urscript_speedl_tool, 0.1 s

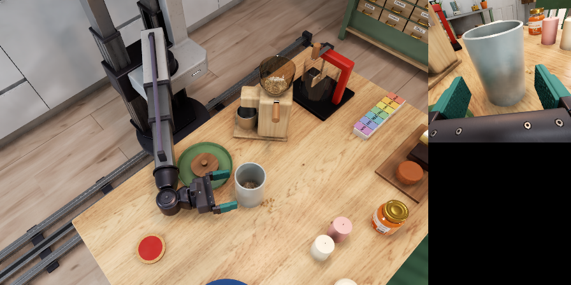R -24 883 417, 98 0 19, 19 0 -98, 94. Camera 954, -7 83 55, 100 8 0

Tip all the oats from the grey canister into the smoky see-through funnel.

speedl(in_tool([0.000, 0.000, 0.000, 0.00, 0.00, 0.00]), a=5)
rq_move(1)
